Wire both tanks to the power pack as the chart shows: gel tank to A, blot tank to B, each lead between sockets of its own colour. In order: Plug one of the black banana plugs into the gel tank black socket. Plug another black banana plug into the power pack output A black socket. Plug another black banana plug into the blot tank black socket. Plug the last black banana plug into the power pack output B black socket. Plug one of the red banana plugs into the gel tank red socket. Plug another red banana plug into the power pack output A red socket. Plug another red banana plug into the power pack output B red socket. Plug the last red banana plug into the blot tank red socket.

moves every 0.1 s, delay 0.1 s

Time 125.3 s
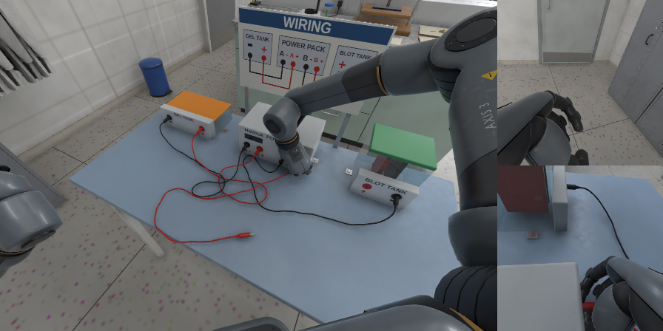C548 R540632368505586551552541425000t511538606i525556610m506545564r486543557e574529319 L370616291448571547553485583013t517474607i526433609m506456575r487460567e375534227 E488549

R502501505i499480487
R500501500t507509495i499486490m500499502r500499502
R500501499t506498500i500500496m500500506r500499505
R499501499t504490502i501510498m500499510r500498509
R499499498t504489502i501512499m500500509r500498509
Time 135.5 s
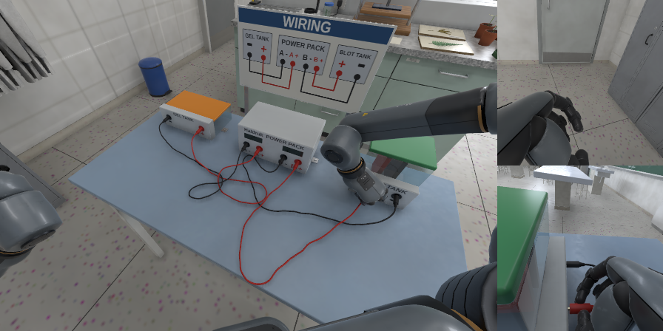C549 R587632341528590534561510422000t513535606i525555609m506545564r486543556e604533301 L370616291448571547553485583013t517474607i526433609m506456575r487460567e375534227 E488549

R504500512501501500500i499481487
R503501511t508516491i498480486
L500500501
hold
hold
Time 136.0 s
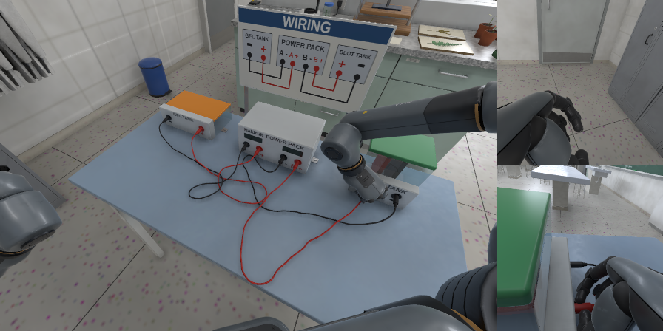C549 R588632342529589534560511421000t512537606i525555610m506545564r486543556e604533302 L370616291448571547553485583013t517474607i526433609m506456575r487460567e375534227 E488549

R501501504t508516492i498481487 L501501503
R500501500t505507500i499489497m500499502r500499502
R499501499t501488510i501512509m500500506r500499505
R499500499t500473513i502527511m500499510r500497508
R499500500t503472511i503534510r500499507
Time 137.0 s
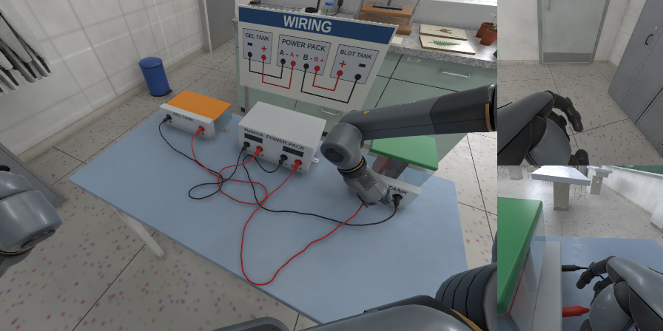C549 R586628338530588536561511421047t515503621i527589622m506544575r487541566e605531298 L370616290448571546553485583013t517474607i526433609m506456575r487460567e375534226 E488549

R477471475t500504500
R476473475499501501500t498507500
R480478479t497506500e500491496
R485484485498500501500e497492499
R491492492e499496500
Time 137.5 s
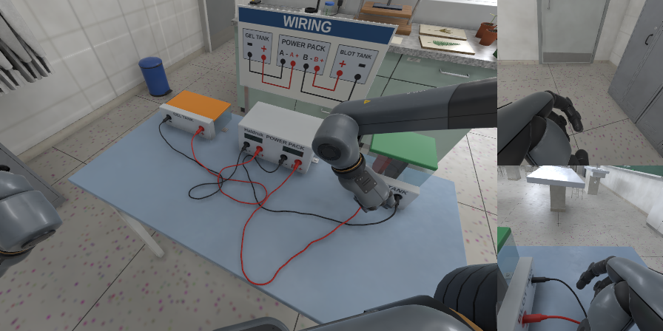C549 R574614326530589536560512421046t518503621i527588622m506544575r487540567e607526294 L370616290448571546553485583013t517474607i526433609m506456575r487460567e375534226 E488549

hold
hold
hold
hold
hold
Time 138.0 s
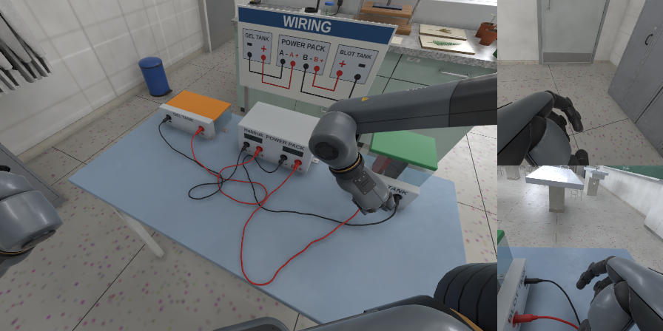C549 R572612324529589534560511421045t517504621i527588622m506544575r487540567e607525294 L370616290448571546553485583013t517474607i526433609m506456575r487460567e375534226 E488549

hold
hold
hold
hold
hold
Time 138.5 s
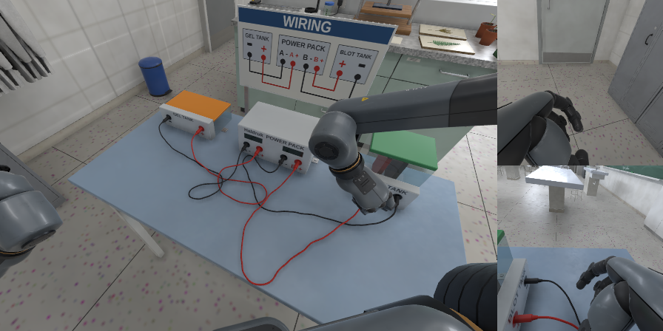C549 R572612324529589534560511421045t517504621i527588622m506544575r487540567e607525294 L370616290448571546553485583013t517474607i526433609m506456575r487460567e375534226 E488549

hold
hold
hold
hold
hold
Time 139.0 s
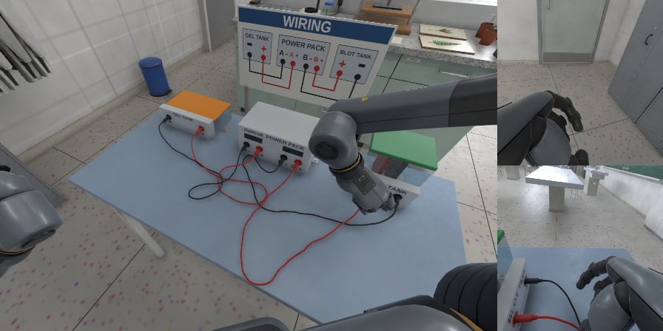C549 R572612324529589534560511421045t517504621i527588622m506544575r487540567e607525294 L370616290448571546553485583013t517474607i526433609m506456575r487460567e375534226 E488549

done
